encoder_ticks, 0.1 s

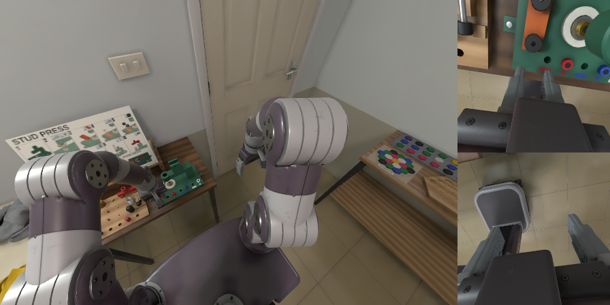R joints 29 -13 26 123 0 44 -29, 276 -309 195, 0 0 -100, 0 -100 0, 94. L joints -17 23 28 103 -4 21 21, 423 83 55, 9 0 -100, 0 -100 0, 27. Torso joints 647. Base. Camera 7 -41 738, 54 -33 -77, -52 -86 0
2380,1900,2349,3448,2050,2544,1715,94,1854,2315,2372,3215,2004,2282,2284,27,647,0,0,2048

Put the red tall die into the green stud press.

2379,1899,2349,3448,2048,2544,1717,94,1951,2289,2381,3249,2010,2263,2182,27,647,0,0,2048
